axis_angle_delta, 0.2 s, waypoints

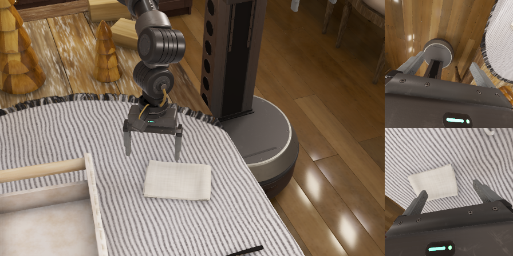R 591 -600 113, 13 -8 -99, -48 -88 0, 110. L 448 -89 352, 0 0 -100, 0 -100 0, 110. Camera 1446 -900 1037, -66 31 -68, 40 92 3

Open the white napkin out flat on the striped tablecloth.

right position: 0.0 0.0 -0.8; rotation: 0.49 -0.52 0.70 0.7; gripper: 7.0
left position: 0.0 0.0 0.0
